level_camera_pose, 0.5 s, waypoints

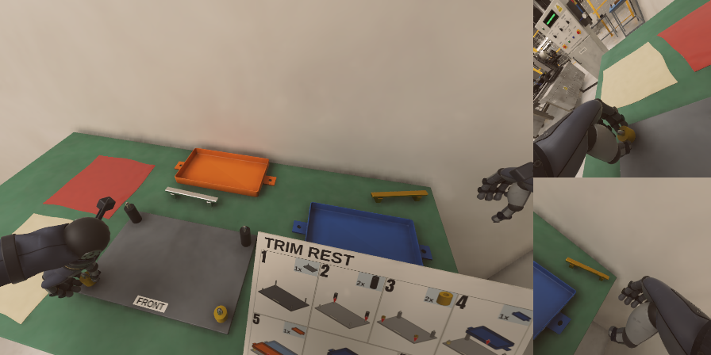R 508 436 347, 0 100 0, 19 0 98, 48, tips 15 15 125, 21 79 125, 4 78 126, -12 79 122, -28 81 110. L -430 584 246, 0 100 0, 100 0 4, 21, tips 13 -29 124, 21 -67 126, 4 -64 125, -12 -58 122, -28 -60 110. Base. Head 3 45. Camera 617, 0 71 71, 100 0 0
R627609337500600500519500598048t500500500i500500500m500500500r500500500l500500500 L392646312500600500600500504021t500500500i500500500m500500500r500500500l500500500 B500500500 E500500

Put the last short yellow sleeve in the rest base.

R627609337500600500519500598049i500500501 L393646312500600500600500504041t501511500i500493500m500489500r500483500l500485500 B500500499
